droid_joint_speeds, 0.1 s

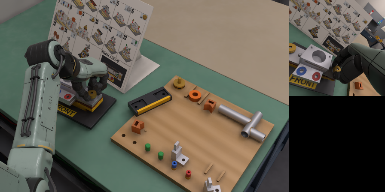R joints -22 11 97 -23 -79 39, 621 146 86, 0 1 -100, 95 -33 0, 15, tips 13 38 148, 31 67 149, 8 76 150, -13 50 68. Torso joints 807. Base. Camera 15 -265 819, 64 25 -73, 35 -93 -1

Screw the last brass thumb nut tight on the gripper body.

[-0.05, 0.02, 0.00, -0.10, -0.09, 0.26, 1.00, 0.000, 0.000, 0.000, 0.000, 0.000, 0.000, 0.000, 0.000, 0.000, 0.000, 0.000, 0.000, 0.000, 0.000, 0.000, 0.00]
